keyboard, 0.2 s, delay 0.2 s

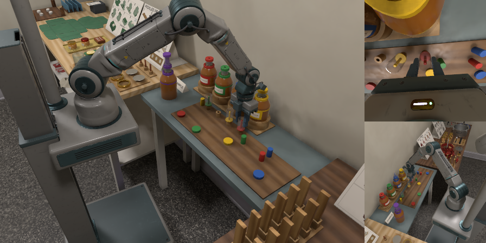R 237 742 949, 1 100 0, 56 -1 -83, 33. Base. Camera 816, -1 61 79, 100 2 0

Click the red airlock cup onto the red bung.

> a2 r34 w6 x33
